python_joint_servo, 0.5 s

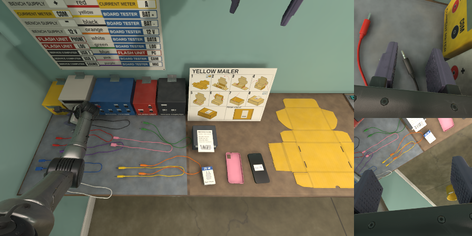R joints 126 -8 -125 38 -39 98 -142, 613 25 643, 0 0 -100, 0 -100 0, 94. L joints 13 28 20 55 -38 -80 -83, 339 727 60, -38 76 -53, 89 45 0, 40. Torso joints 492. Base. Camera 219 28 823, 43 21 -88, 43 -90 0
right.servo_j([2.191, -0.142, -2.177, 0.658, -0.678, 1.702, -2.480])
right.gripper.move(0.094)
left.servo_j([0.234, 0.492, 0.349, 0.959, -0.665, -1.398, -1.454])
left.gripper.move(0.040)
torso.move(0.492)
base.move(0.000, 0.000, 0.000)

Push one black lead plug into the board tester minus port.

right.servo_j([2.192, -0.141, -2.177, 0.659, -0.678, 1.702, -2.480])
left.servo_j([0.283, 0.493, 0.320, 0.807, -0.688, -1.319, -1.374])
left.gripper.move(0.030)
